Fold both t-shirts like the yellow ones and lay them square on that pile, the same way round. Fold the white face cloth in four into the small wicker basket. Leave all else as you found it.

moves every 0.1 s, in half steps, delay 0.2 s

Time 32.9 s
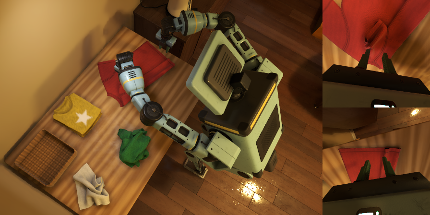C568 R538832474500600500585500448036e615776485 L483834420500600500585500447036e518784353

R477534479500514500494 L459526460500514500493
R474542477500516500500 L452532454500516500500
R477540481500518500500 L459532460500516500500
R484536487500518500500 L471530472500518500500
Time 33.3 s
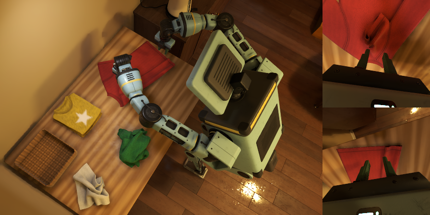C568 R536836472500600500582500443032e612778483 L478837416500600500582500443032e516786350

R490534490500516500500 L481530482500518500500
R497536495502510500500 L490534490
R498536500502504500503 L496536497500502500503
R500536500 L502536500
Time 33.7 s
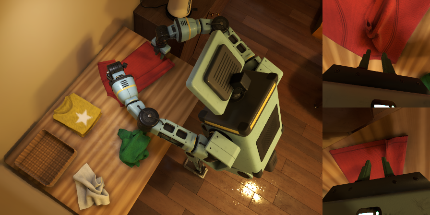C568 R532844468501600500574499433032e608782481 L471844410500600500574500432032e514790347

R500534500500498502496 L502534500500500500495
R500526500 L500528500
R500516500500500500500 L500520500
R500508500 L500512500500500500504
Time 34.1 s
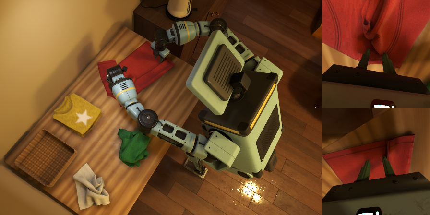C568 R532851468500600500573500432031e607786481 L471852409500600500573500432035e514794346

hold
R504504499 L505512495e494496487
R509504496 L512512492500498502514
R514504492498498500500 L518512489
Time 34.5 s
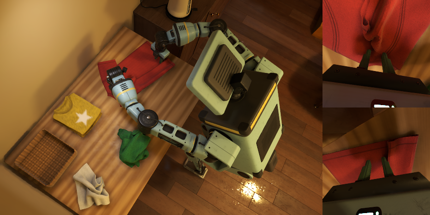C568 R532853468500600500573501432031e607787481 L471853409501600500573499432030e514795346

R518504489 L521512484500498500500
R521504488500496498500 L526512481500498500490
R521504488500496498500 L528510479500498500490
R523504486 L531510477500496500490
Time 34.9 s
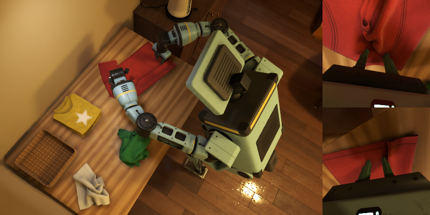C568 R534853467499600500574500432031e609787483 L474853407500600500574500433043e512794341

R525504484500496500500 L533510478
R528504483 L535510476498496500500
R530504483498496498500e517490509 L538510473498496500500e493494460
R530504483498496498500 L538510471500496500500e494492458
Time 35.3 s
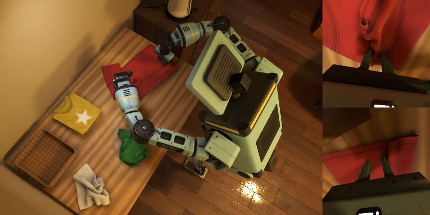C568 R539853464499600500576501435031e612786485 L480853403500600501575501434028e510793332

R530504483500496498500 L540510471500496500500
R530504481500496498500 L541510469498496500505
R532504480500496500500 L541510469498496498500
R532504480498496500500 L541510469498496498500
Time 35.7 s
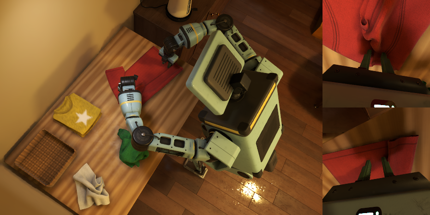C568 R545853460500600500577500437031e616784487 L488853397499600501578501437028e508791323

R530504481498496498500 L542510471498496500497
R530504481500496498500 L540510471498496500500
R530504481500496498500 L538510473498496500500
R528504483500496498500 L536510472500496500500e501496472
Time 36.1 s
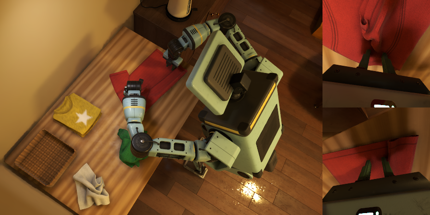C568 R551853456499600500579500439031e619783489 L497853391500600500579501439030e508791316

R525504484500496500500 L535510474500496500500
R525504484498496500500 L533510476498496500500
R523504484498496498500 L531508477
R519504487 L526508479498498498500
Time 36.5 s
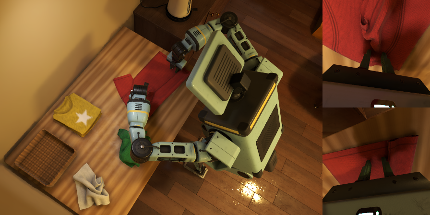C568 R557853452499600501581501441031e622782491 L504853386499600501581501442029e508790310

R519504487500498498500 L524510482
R516504489 L521508484500498500500
R514504492500498500500 L519508487
L510508492498498500500
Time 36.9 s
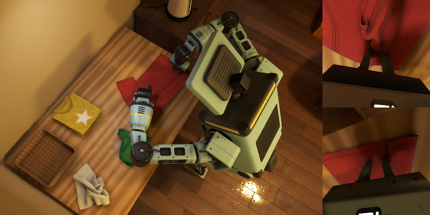C568 R561853449500600500582500443031e624782491 L509853382500600501582500443029e508790306

L505508495498498500506
R500500500 L502502498
R500494500 L502494498498500500505
R498486502 L502480500
